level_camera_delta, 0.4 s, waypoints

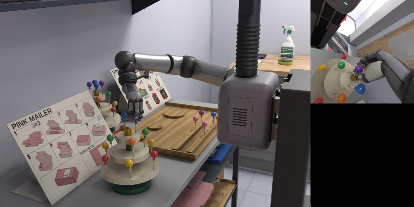R -80 424 1110, -6 100 -3, 36 0 -93, 18, tips 12 23 104, 19 54 105, 5 54 105, -9 36 47. Base. Camera 676, -1 32 95, 100 3 0

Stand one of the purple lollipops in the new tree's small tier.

R500498500500500500501t500499500i500502500m500502500r500500500
